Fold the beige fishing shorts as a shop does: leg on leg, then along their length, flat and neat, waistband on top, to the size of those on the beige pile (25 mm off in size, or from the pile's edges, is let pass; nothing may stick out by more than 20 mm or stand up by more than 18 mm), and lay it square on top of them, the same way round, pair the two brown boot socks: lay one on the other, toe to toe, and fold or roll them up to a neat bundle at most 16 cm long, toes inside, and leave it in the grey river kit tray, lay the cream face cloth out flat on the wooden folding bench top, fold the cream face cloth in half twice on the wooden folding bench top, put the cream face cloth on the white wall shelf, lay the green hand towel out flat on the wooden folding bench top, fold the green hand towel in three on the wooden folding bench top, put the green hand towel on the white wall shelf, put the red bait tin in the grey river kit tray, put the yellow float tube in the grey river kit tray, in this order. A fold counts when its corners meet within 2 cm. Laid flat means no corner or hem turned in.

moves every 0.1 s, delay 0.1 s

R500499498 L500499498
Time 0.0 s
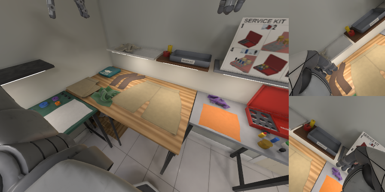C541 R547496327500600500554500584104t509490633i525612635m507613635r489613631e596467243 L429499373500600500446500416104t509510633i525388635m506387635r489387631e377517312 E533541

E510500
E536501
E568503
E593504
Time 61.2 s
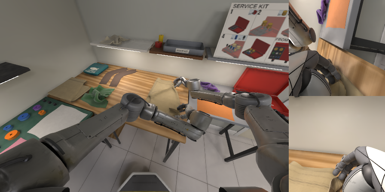C545 R572642432447578533537486592050t513518634i525584635m507583636r489584632e612577312 L562644350451579537440500420050t513482634i525416635m507416635r489416632e484584316 E500545

R513493493 L511495494e513496494
R512491493 L509494495e509502494
R510489492500500498500 L503489497499500498500e502496501
R507486491499500495500 L499483497497500496500e495485509
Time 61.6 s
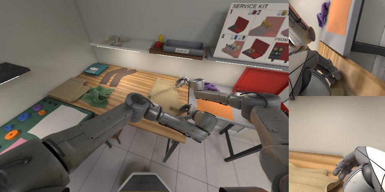C545 R577640430447578533537486592050t513518634i525584635m507583636r489584632e616575310 L566642348451579537440500420050t513482634i525416635m507416635r489416632e489581315 E500545

R504481488499501493500 L496476496496500494500e492474515
R502478484499501492500 L496470494495500493500e492466517
R502479481498501492500 L494468493495500493500e489463517
R503481481498501492500 L492469493495499494500e487471514
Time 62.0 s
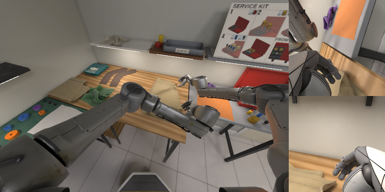C545 R580633424456583533537483591050t513518634i525584635m507583636r489584632e622563308 L566632346458585532440501420050t513482634i525416635m507416635r489416632e485571320 E500545

R502483481498501493500 L486470494495498494500e481482513
R502484480497500494500 L479470496495498493500e471488515
R501484479497500494500 L470470499495498493500
R500485478497501494500 L463470501495498494500
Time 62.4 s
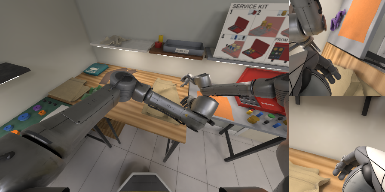C545 R581626416464588532537482591050t513518634i525584635m507583636r489584632e625549307 L559619344467591526441501419050t513482634i525416635m507416635r489416632e476562327 E500545

R500486477497501494500 L457471502495498494500
R500487477497501494500 L453472503495497494500
R500487477497501494500e501476495 L450474505495497494500e443492509
R500487477497501494500e500478496 L449477506494497494500
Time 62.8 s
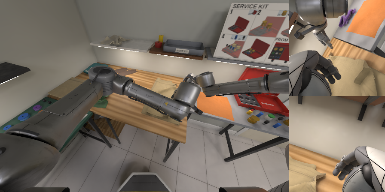C545 R582621407472592529537482591050t513518634i525584635m507583636r489584632e628538303 L542608345475595519444502417050t513482634i525416635m507416635r489416632e455559333 E500545

R500488479497500494500e501481495 L449482506495498494500
R501489480497500495500e500483496 L450487506495498494500
R502489481497500495500e500483495 L453492506495497495500
R502489482497500495500e500485495 L456496507496496496500
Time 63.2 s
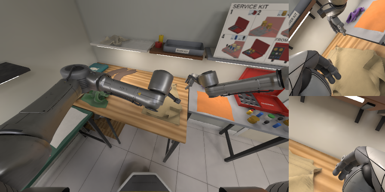C545 R584617398480594526537482591050t513518634i525584635m507583636r489584632e630530300 L522601347484598511446501416050t513482634i525416635m507416635r489416632e430557334 E500545

R502490483497499496500e500486495 L458498506497496497500
R503490484497499497500e503490493 L457499506498496497500
R503489485497499497500e506496491 L457499507498496497500
R503490485496498497500 L456500508498496497500
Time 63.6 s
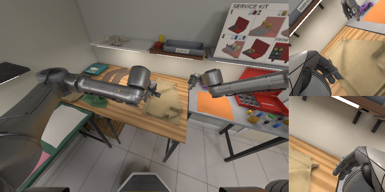C545 R586612391485597522535484592050t513518634i525584635m507583636r489584632e632523295 L502600351490599506452500412050t513482634i525416635m507416635r489416632e405558327 E500545

R503491485496498497500 L456500508498496497500
R502491485497499497500 L455499508499496497500
R503491486497499497500e505498492 L455499509499496497500
R503492486497498497500e505499492 L455499509498496497500
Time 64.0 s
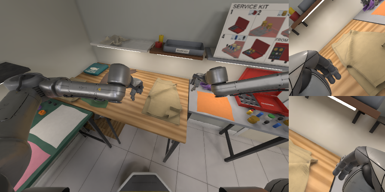C545 R587609385489598517532487594050t513517634i525584635m507583636r489584632e634521292 L486600354494600504456501410050t513482634i525416635m507416635r489416632e391559320 E500545

R504493487497498497500e503496493 L455499510498497497500
R504493488497499497500 L455500510498497497500
R503493490497499497500 L460499509499496497500
R502495492498499498500 L469499507499497498500
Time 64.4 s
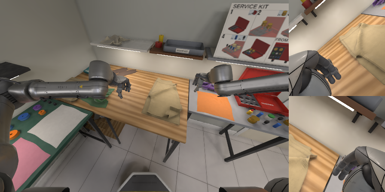C545 R589606380492599513530490595050t513518634i525584635m507583636r489584632e636519287 L467600359498600501461500408050t513482634i525416635m507416635r489416632e375556308 E500545

R501497495 L482500504
R501499498499500499500 L494499502500499499500
R501499499
hold
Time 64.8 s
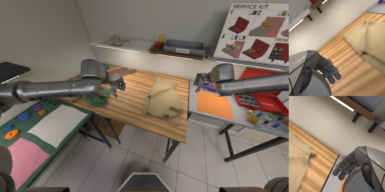C545 R590606379494599511529491595050t513518634i525584635m507583636r489584632e637517286 L461600361500600500463500407050t513482634i525416635m507416635r489416632e369555302 E500545

hold
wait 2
L500500498
hold
hold
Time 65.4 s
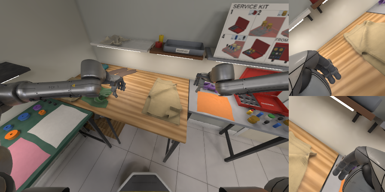C545 R590605379494599511529491595050t513518634i525584635m507583636r489584632e636517286 L461600360500600500463500407050t513482634i525416635m507416635r489416632e369555302 E500545

R495503500500499500500i500501500m500501500r500501500 L509504505t500501500m500499500r500499500
R491507501499498500500t499496501i500504500m500505500r500504500 L519509511t499504500i500496500m500496500r500495500
R486513502498496499500t499493500i500508500m500508500r500508500 L531516518t499507500i500492500m500492500r500492500
R483516503498495498500t499492500i500508500m500509500r500508500 L538520523t499508500i500491500m500492500r500491500e536517530
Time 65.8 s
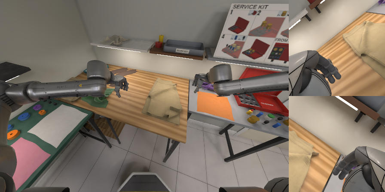C545 R588608379494599510527492596055t513515634i525586635m507586636r489587632e636518288 L467603364500600500463500407055t513485634i525414635m507414635r489413632e373558306 E500545

R482517502498495498500t499494500 L540520524t499506500m500494500
R482517502498495499500 L539520523
R482516501498495499500i500501500 L537520521
R483515501498496498500e487506519 L536518521
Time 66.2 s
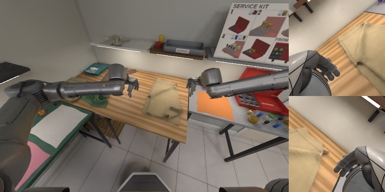C545 R580616380496600506520495598069t512508634i525593635m507594636r489594632e632521295 L483613374500600499463499407069t512492634i525407635m507406635r489406632e388565317 E500545

R485515502498496498500e486505519 L534518521
R486515503498495498500 L532518521
R486515502498495499500 L529518520
R487514502498495499500 L528517519
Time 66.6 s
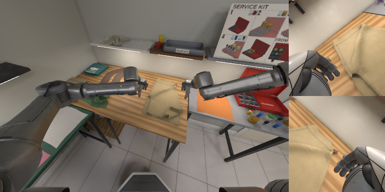C545 R574623381499600502513498599070t512508634i525593635m507594636r489594632e627524302 L498621383500600499463499407069t512492634i525406635m507406635r489406632e404571324 E500545

R488514501498496499500 L526516518
R489513501499497499500 L525515519
R490512502500498500500 L525515520
R490512502501498500500 L525514520
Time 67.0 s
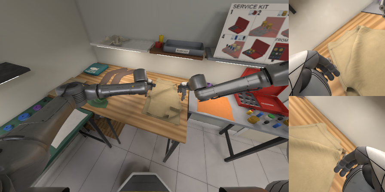C545 R569629382500600500507500600070t512508634i525593635m507594636r489594632e623527307 L509629392500600499463499407069t512492634i525406635m507406635r489406632e418576327 E500545

R491512502501498500500 L523514518e533503505
R491512501500498500500 L520513516
R493512500500498500500e493509508 L515512513
R495512500e494509507 L510512509
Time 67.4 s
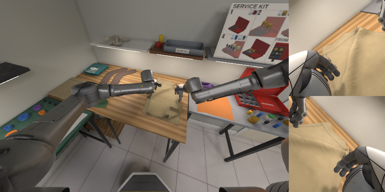C545 R566635383500600500504500600070t512508634i525593635m507594636r489594632e621532310 L519635399500600499463499407069t512492634i525406635m507406635r489406632e431577329 E500545

R496512500500499500500 L504513505501500500500
R498513499 L501513501
R499513499 L499513499
R499512499 L499512499
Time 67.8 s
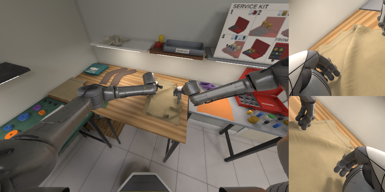C545 R565641384500600500503500600070t512508634i525593635m507594636r489594632e619536312 L521641401499600500463499407069t512492634i525406635m507406635r489406632e437580329 E500545

R499509499 L499510499
R500507499 L499507498
L499503499
L499500499
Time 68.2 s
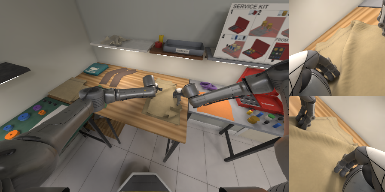C545 R565645384500600500503500600070t512508634i525593635m507594636r489594632e619540312 L521645401500600500463500407069t512492634i525406635m507406635r489406632e438583328 E500545

hold
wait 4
R499499499 L498498500
hold
L499499499
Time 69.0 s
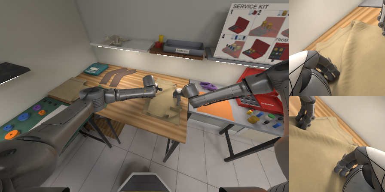C545 R565645384500600500503500600070t512508634i525593635m507594636r489594632e619540312 L521645402500600500463500407069t512492634i525406635m507406635r489406632e438583328 E500545

hold
hold
R499501499 L499501499
R499502499 L499502499
R499503499 L499503499
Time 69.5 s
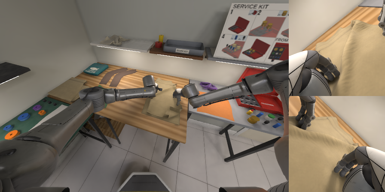C545 R565646384500600500503500600070t512508634i525593635m507594636r489594632e619541312 L521645402500600500463500407069t512492634i525406635m507406635r489406632e438583328 E500545

R499503499 L499503499
L499502498
hold
hold
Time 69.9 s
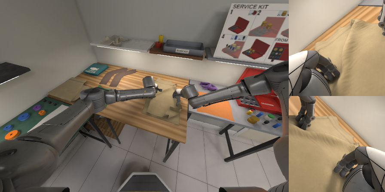C545 R565646384500600500503500600070t512508634i525593635m507594635r489594632e619542313 L521647402500600500463500407069t512492634i525406635m507406635r489406632e438584328 E500545

hold
R500502499 L499501499m500500501
L499502499i499500501
Rt500501499i500501500
R499502499m500501500 Li499500500
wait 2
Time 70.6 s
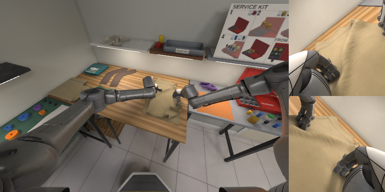C545 R565647384500600501503500600070t512508633i525593635m506594635r489594632e619542313 L521647402500600501463501407069t512492634i525407636m507406636r489406632e438584328 E500545

Rt500503500m500499500 Lm500501500
Rt501506501i500496500m500496500r500496500 Lt501496500i500503500m500504500r500504500
Rt501507501i500495500m500495500 Li500505500m500505500r500505500
Rr500495500 Lt501495500m500505500
Ri500495500m500495500r500495500 Lt501495500i500505500m500505500r500505500
Rt501504500i500495500m500495500r500495500 Li500505500m500505500r500505500
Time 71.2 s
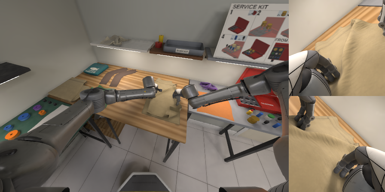C545 R565647384500600500503500600063t512512634i525590635m506591635r489590632e619542313 L521647402500600501463501407064t512490634i525409635m507410635r489410632e438584328 E500545

Ri500495500r500495500 Lt501496500i500505500m500505500r500505500
Rt501504500i500495500m500495500r500495500 Lt501496500i500505500m500505500r500505500
Rt501504500i500495500r500494500 Lt501496500i500505500m500505500r500505500
R500502498t501505500i500495500m500495500r500494500 Lt501495500i500505500m500505500r500505500
